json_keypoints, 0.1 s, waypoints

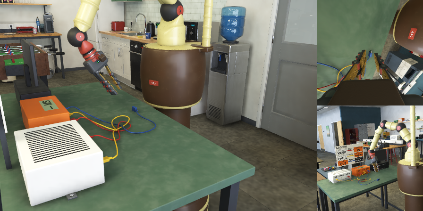R 495 -10 111, -44 30 -84, -87 9 49, 27. Base. Camera 1374 848 457, -77 -54 -33, -57 82 1
{"arm": {"points": [547.9, -46.1, 212.4, 515.3, -12.0, 99.6, 474.4, -7.9, 122.4]}, "base": [0.0, 0.0, 0.000]}

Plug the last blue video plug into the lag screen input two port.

{"arm": {"points": [506.9, 48.3, 219.2, 486.0, 29.4, 100.2, 443.7, 44.1, 114.6]}, "base": [-0.1, -0.3, 0.000]}
